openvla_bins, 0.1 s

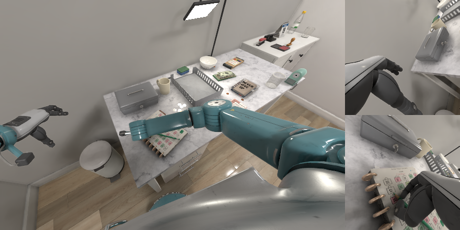R -113 98 643, 0 64 77, 20 -75 63, 0, tips 18 35 107, 19 54 108, 7 45 63. L -418 47 426, -15 35 93, -3 93 -36, 96, tips 15 13 123, 21 -105 124, 4 -106 125. Base. Head -20 52. Camera 588, 0 -62 -79

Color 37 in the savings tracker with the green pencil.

128 128 128 128 128 128 18 128 125 129 127 132 128 128 127 129 128 128 128 128 128 128 255 128 128 128 128 128 128 128 128 128 128 128 128 128 128
